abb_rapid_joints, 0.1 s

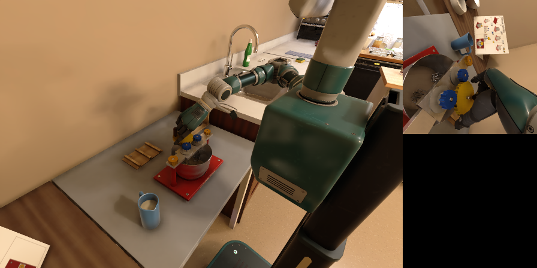R joints 87 51 -96 129 73 -40 -29, 432 7 170, 47 10 -88, -21 98 0, 66, tips 15 -8 124, 15 100 125, 6 44 74, -10 40 65, -22 40 59. Torso joints 677. Base. Camera -10 450 627, 51 -63 -58, -75 -66 7
MoveAbsJ [86.8,51.1,-96.2,128.8,73.3,-39.7,-28.7], vmax, fine, tool0;
g_MoveTo 65.6;
Set_thumb [14.7,-8.5,124.1];
Set_index [14.9,100.4,125.4];
Set_middle [6.5,43.9,73.8];
Set_ring [-10.2,40.2,65.2];
Set_little [-21.6,39.6,58.6];
Set_torso [676.9];
Set_base [0.0,0.0,0.0];

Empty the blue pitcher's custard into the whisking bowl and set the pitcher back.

MoveAbsJ [89.3,47.6,-94.0,128.0,77.6,-43.2,-24.2], vmax, fine, tool0;
g_MoveTo 65.7;
Set_thumb [14.1,-8.1,124.3];
Set_index [15.6,102.8,125.3];
Set_middle [6.5,43.4,73.1];
Set_ring [-10.2,40.3,65.3];
Set_little [-21.5,39.6,58.4];
